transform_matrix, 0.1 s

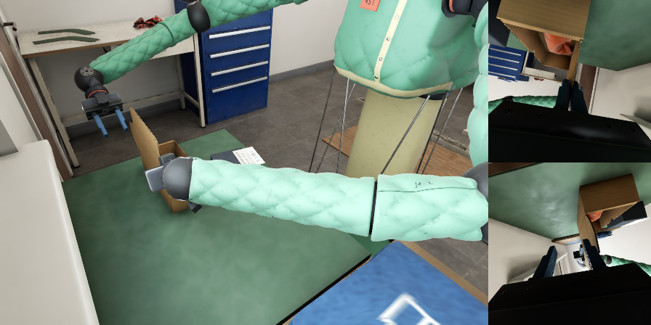R 858 -359 891, -3 87 -50, -100 -4 0, 50. L 810 -88 891, -4 -86 -50, 100 -4 0, 6. Base. Camera 973 515 1374, -45 -65 -61, -83 56 1
right matrix: 0.015 -0.999 -0.035 0.858 -0.499 -0.038 0.866 -0.359 -0.866 0.004 -0.499 0.891; gripper: 0.050
left matrix: 0.020 0.999 -0.039 0.810 0.501 -0.044 -0.864 -0.088 -0.865 -0.002 -0.502 0.891; gripper: 0.006
base: 0.000 0.000 0.000

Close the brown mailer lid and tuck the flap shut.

right matrix: 0.016 -0.999 -0.032 0.839 -0.500 -0.036 0.865 -0.352 -0.866 0.002 -0.500 0.891
left matrix: 0.020 0.999 -0.037 0.810 0.503 -0.042 -0.863 -0.088 -0.864 -0.002 -0.504 0.890; gripper: 0.000
